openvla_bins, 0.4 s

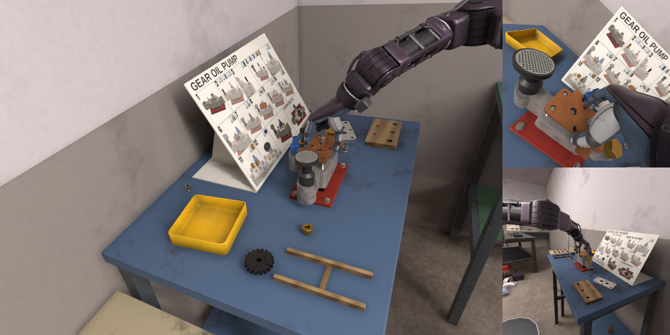R 163 -52 772, 7 85 52, -90 -17 40, 53, tips 13 9 105, 20 74 107, 5 73 105, -9 36 47, -18 35 43. Base. Camera 518, -10 -82 -57

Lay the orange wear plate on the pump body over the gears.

129 133 132 128 128 128 119 128 128 128 128 128 128 128 128 128 128 128 128 128 128 128 128 128 128
